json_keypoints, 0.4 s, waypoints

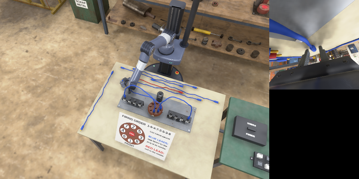R 506 -279 20, -44 -61 -66, 82 -57 -1, 34. Base. Camera 1329 211 1529, -45 -20 -87, -37 93 -3
{"arm": {"points": [558.1, -206.2, 99.8, 483.5, -263.5, 20.5, 527.9, -294.7, 19.8]}, "base": [0.0, 0.0, 0.000]}

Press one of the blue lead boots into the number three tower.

{"arm": {"points": [558.2, -205.1, 97.9, 483.6, -262.4, 18.6, 528.1, -293.5, 17.8]}, "base": [0.1, 0.2, 0.000]}
